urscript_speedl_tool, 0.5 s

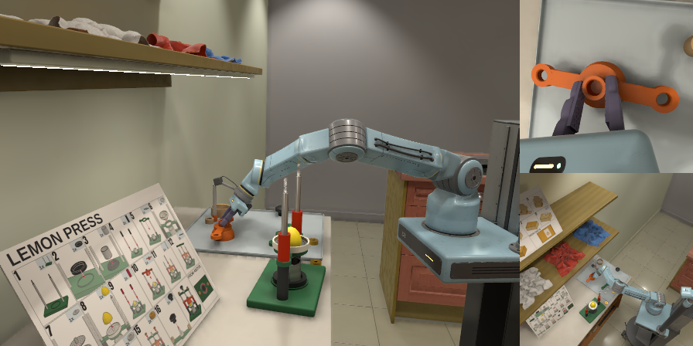R -113 435 1258, -63 76 -13, -19 1 98, 27. Base. Camera 495, 0 22 98, 100 -1 0

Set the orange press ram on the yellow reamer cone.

speedl(in_tool([0.021, -0.004, -0.029, 0.00, 0.00, 0.00]), a=5)
rq_move(195)
set_base([0.000, 0.000, 0.000])
